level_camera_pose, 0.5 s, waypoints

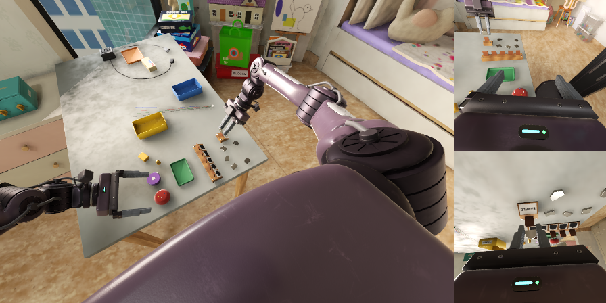R -13 640 501, -54 77 -33, 50 -1 -87, 24. L -251 554 190, 86 46 22, 27 -4 -96, 110. Camera 700, 0 86 52, 100 0 0
R497660375446577467550499413024 L437639298586546522527496404110

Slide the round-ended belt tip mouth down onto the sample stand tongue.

R497661376447578468550498413000 L437639297586546522527496404110
